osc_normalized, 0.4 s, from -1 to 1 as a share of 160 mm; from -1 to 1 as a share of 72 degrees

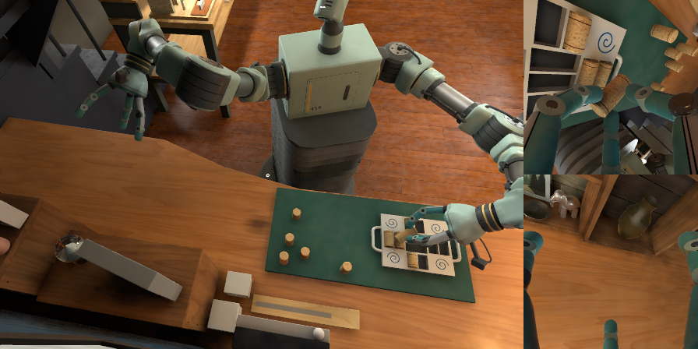R 202 -617 267, 69 -53 -49, -61 -79 -2, 142, tips 0 -82 147, 71 41 147, -71 41 147. L 566 95 101, -16 -64 -76, 59 -67 44, 27, tips 0 26 147, 17 -9 148, -17 -9 148. Base. Camera 754 -289 849, -50 3 -87, 16 99 -5

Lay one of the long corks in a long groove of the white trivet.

[0.000, 0.002, 0.001, 0.000, 0.000, 0.000, -1.00, 0.000, 0.000, 0.000, 0.000, 0.000, 0.000, 0.000, 0.000, 0.000, 0.109, 0.166, -0.077, -0.061, -0.270, -0.367, 0.83, 0.000, 0.000, 0.000, 0.000, 0.000, 0.000, 0.000, 0.000, 0.000, 0.000, 0.000, 0.000]
